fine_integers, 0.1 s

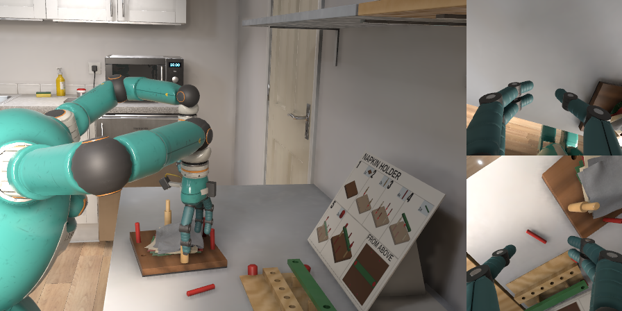R 434 -243 127, 3 9 -100, 46 88 10, 83, tips 0 -54 146, 12 44 146, -12 46 147. L 471 290 144, -1 0 -100, 26 -97 0, 34, tips 0 26 146, 12 -25 147, -12 -25 146. Base. Camera 295 -1336 559, 19 96 -22, 98 -19 3
43386,-24296,12694,7496,30406,1514,8259,0,-5436,14596,1151,4429,14560,-1152,4637,14655,47106,28971,14429,-31107,-4118,137,3387,0,2599,14555,1151,-2493,14669,-1151,-2502,14627,0,0,0

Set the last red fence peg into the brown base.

43325,-24850,12093,5628,30834,1220,6347,0,-4536,14496,1151,3129,13060,-1151,3436,13355,47127,28978,14412,-31106,-4118,138,3410,0,2629,14526,1151,-2473,14679,-1151,-2518,14624,1,0,0
